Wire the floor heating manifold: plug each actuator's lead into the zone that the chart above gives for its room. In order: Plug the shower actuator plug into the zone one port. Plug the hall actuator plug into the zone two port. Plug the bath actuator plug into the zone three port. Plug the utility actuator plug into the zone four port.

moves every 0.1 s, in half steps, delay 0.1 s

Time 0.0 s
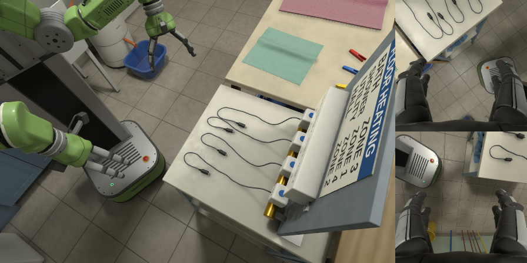C562 R419635301516598508593488464126t518426647i518574647m482574647r482426647e340599322 L464635392517591463407503464126t518574647i518426647m482426647r482574647e383598392

R498498501 L498498501
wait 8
R494500500 L498500499501502498500t500499500i500501500m500501500r500499500
R481500501 L503500497501508496500t500494500i500506500m500506500r500494500
R464498503500502500500 L508502492504516493500t500488500i500512500m500512500r500488500
R450498501500504500500 L514506487505524489500t500489500i500511500m500511500r500489500
R441500494500506500500 L519506484506530485500t500491500i500511500m500511500r500489500
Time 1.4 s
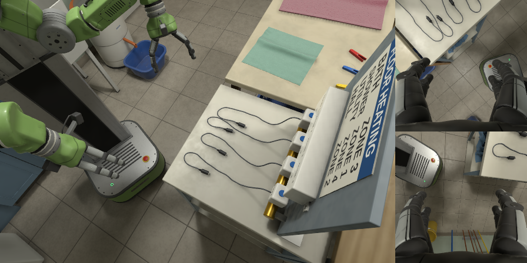C562 R414635302516598508592487463126t518426647i518574647m482574647r482426647e337600323 L466636391517592464404507472113t518565647i518435647m482435647r482565647e384599393

R444500485500508500500 L524508482509536484500t500494500i500511500m500511500r500489500
R452498478500510500500 L529508477511540482500t500495500i500511500m500511500r500489500
R465500476499510502500 L532508476512542480500t500495500i500511500m500511500r500489500
R477500477499508502500 L532508474510544478500t500493500i500511497m500511497r500489497
R489500487 L532510474512546478500t500492500i500511493m500511493r500489493
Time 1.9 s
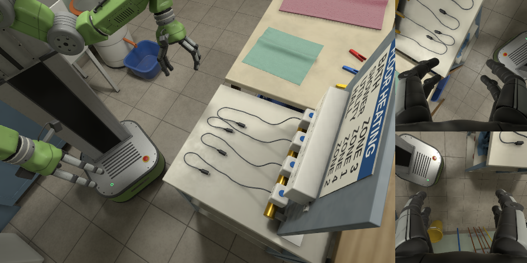C562 R402635297517598506589487456126t518426647i518574647m482574647r482426647e327602325 L474639385519592465403524510086t518554647i518452647m482452647r482548647e389603394

R497500497 L530508473512544478500t500492500i500512487m500512487r500488487
L528508473512544478500t500491497i500512487m500512487r500488487
L528508473512544478500t500491493i500511491m500511491r500489491
L528506473513544477500t500491490i500510496m500510496r500490496
L526506472515542477500t500489487i500509499m500509499r500491499
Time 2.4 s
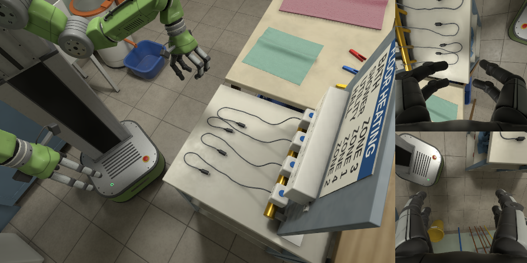C562 R401635295517598506588487455126t518426647i518574647m482574647r482426647e326602325 L484642377523592467424538552052t518540642i518471631m482471631r482529631e395607394

L527508470514542479500t500490491i500505500m500505500r500495500
L527506470514544479500t500492495i500505500m500505500r500495500
L524506471516544480500t500494499i500503500m500503500r500497500
L525506470516542480500t500495500
L525506470517542478500t500494500
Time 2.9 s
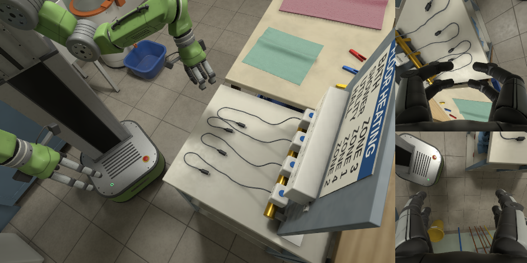C562 R401635295517598506588487455126t518426647i518574647m482574647r482426647e326602325 L492644369528591470461539583030t518526631i518480631m482480631r482520631e401610393

L523506469517544478500t500496499i500502499m500502499r500498499
L521506468516544480500t500496498i500506498m500506498r500494498
L521508468516542480500t500500499i500501499m500501499r500499499
L521508468518542480500t500499501i500498501m500498501r500502501
L521506468518542480500t500500501
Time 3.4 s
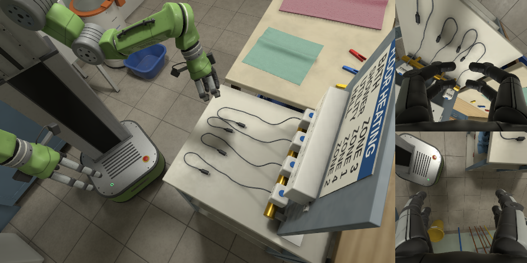C562 R401635295517598506588487455126t518426647i518574647m482574647r482426647e326602325 L499647360533590472506528596021t518521630i518483630m482483630r482517630e405612391

L521506470518542480500i500498501m500498501
L518508472518540480500r500501500
L513508475517534482500
L512504478514530485500
L509504482511524489500
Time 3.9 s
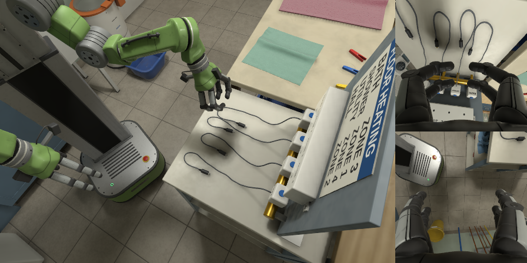C562 R401635295517598506588487455126t518426647i518574647m482574647r482426647e326602325 L506649351539588474546506588024t518520631i518480631m482480631r482520631e409613388

L506502487509518490500
L502502494505510495500
hold
hold
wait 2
R496498501 L496496501
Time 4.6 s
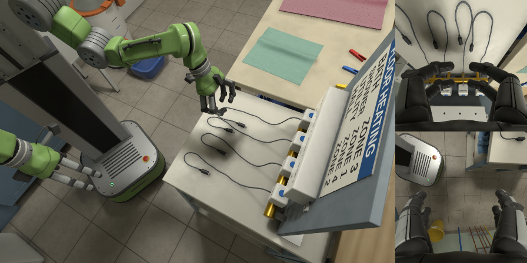C562 R401635295517598506588487455126t518426647i518574647m482574647r482426647e326602325 L507650350540588475554500584024t518520631i518480631m482480631r482520631e410613387

L494494500
hold
hold
hold
L503508497496498493500
L506518493493494488500
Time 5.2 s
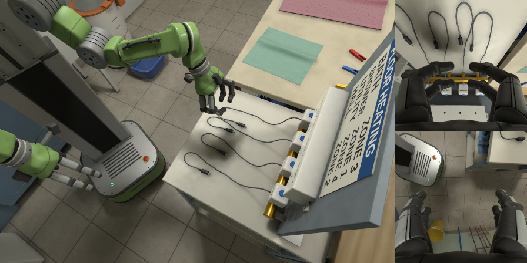C562 R401635296517598506588487455126t518426647i518574647m482574647r482426647e326602325 L506650350540588475554500584024t518520631i518480631m482480631r482520631e410613388

L506526493492492483500
R496498499 L508530492489490480500
L511534491487488478500
L511536489488488474500
R498500501 L509534490488490476500
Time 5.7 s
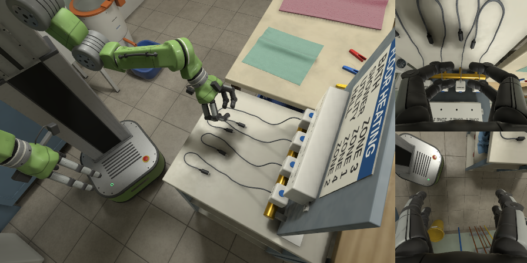C562 R401635295517598506588487455126t518426647i518574647m482574647r482426647e326602325 L510657347555578471547500588024t518520631i518480631m482480631r482520631e403617389

L507530491489490480500
L505524495492492483500
L503518497494494486500
L501510498
hold
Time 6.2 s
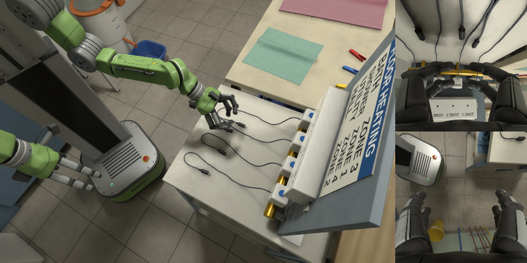C562 R401635295517598506588487455126t518426647i518574647m482574647r482426647e326602325 L513665345570565470539500592024t518520631i518480631m482480631r482520631e397619391

hold
hold
L496516501499500498500
L496536501497498495500
L495548503498498493500
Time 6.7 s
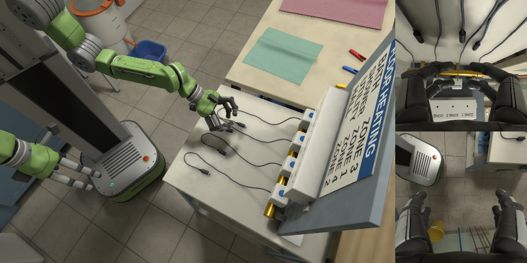C562 R401635295517598506588487455126t518426647i518574647m482574647r482426647e326602325 L513668345571563470539500592024t518520631i518480631m482480631r482520631e397620391

L495552503498498491500
L493548502498500493500
L494538500497500495500
L498526501497498495500
L498516501
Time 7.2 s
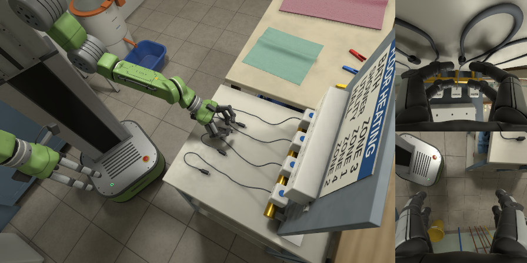C562 R401635295517598506588487455126t518426647i518574647m482574647r482426647e326602325 L512680345575558469538500592024t518520631i518480631m482480631r482520631e396621391

hold
L498500501
hold
hold
hold
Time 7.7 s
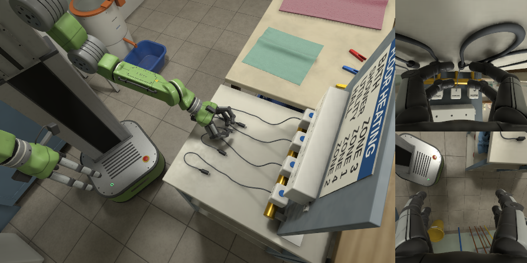C562 R401635295517598506588487455126t518426647i518574647m482574647r482426647e326602325 L512682345576558469538500593024t518520631i518480631m482480631r482520631e397621391

Lt500497500i500503500m500503500r500497500
L498498499t500494500i500505500m500505500r500495500
Li500505500m500505500r500495500
Lt500496500i500505500m500505500r500495500
Lt500497500i500505500m500505500r500495500
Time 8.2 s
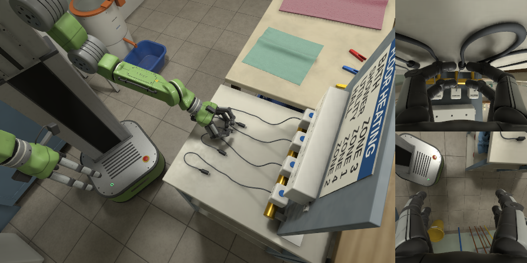C562 R401635295517598506588487455126t518426647i518574647m482574647r482426647e326602325 L512682345576558469538500593014t518515631i518485631m482485631r482515631e397621391

Lt500497500i500505500m500505500r500495500
Lt500497500i500505500m500505500r500495500
Lt500501500i500501500m500505500r500495500
Lm500505500r500495500
Lt500499499i500502499m500501500r500499500
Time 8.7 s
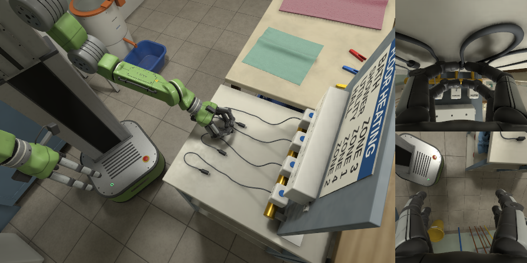C562 R401635295517598506588487455126t518426647i518574647m482574647r482426647e326602325 L512682345576558469538500593008t518513631i518489632m482492631r482508631e397621391

Lt500494496i500509495m500506495r500494495
Lt500489494i500516491m500513491r500487491
Lt500486492i500520487m500517488r500484488
Lr500485490
Lt500486491i500521486r500485490
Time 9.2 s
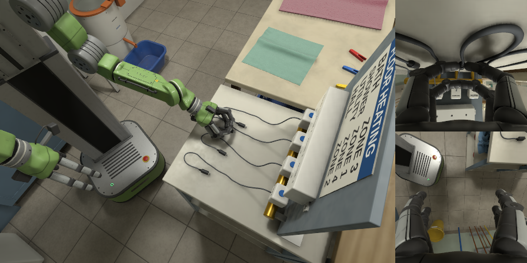C562 R401635295517598506588487455126t518426647i518574647m482574647r482426647e326602325 L512682345576558469538500593007t518513632i518489632m482495629r482506629e397621391

hold
hold
L498480501
L500458500501502498500
L500442500
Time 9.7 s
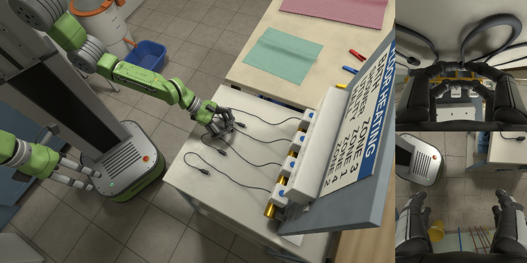C562 R401635295517598506588487455126t518426647i518574647m482574647r482426647e326602325 L512679345576558469538500593007t518513632i518489632m482495629r482506629e396621391

L502430501500502500500
L508416502
L514404502500502500500
L521398500500504500500
L529400502500504500500
